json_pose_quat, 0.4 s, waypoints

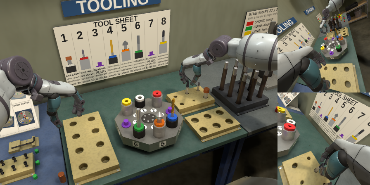R 923 -282 117, 5 2 -100, 87 49 5, 18, tips 22 38 153, 34 77 154, 9 78 154. L 727 332 248, 1 1 -100, -53 85 0, 56, tips 21 -20 153, 34 -96 155, 9 -96 155. Base. Camera 64 318 766, 77 -29 -57, -37 -93 -4
{"right": {"position": [0.923, -0.282, 0.117], "rotation": [0.017, 0.502, 0.864, 0.021], "gripper": 0.018, "thumb": [0.022, 0.038, 0.153], "index": [0.034, 0.077, 0.154], "middle": [0.009, 0.078, 0.154]}, "left": {"position": [0.727, 0.332, 0.248], "rotation": [0.003, -0.273, 0.962, 0.002], "gripper": 0.056, "thumb": [0.021, -0.020, 0.153], "index": [0.034, -0.096, 0.155], "middle": [0.009, -0.096, 0.155]}, "base": [0.000, 0.000, 0.000]}

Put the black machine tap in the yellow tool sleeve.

{"right": {"position": [0.923, -0.282, 0.086], "rotation": [0.016, 0.506, 0.862, 0.021], "gripper": 0.004, "thumb": [0.022, 0.045, 0.153], "index": [0.034, 0.068, 0.154], "middle": [0.009, 0.069, 0.154]}, "left": {"position": [0.727, 0.332, 0.247], "middle": [0.009, -0.097, 0.155]}}
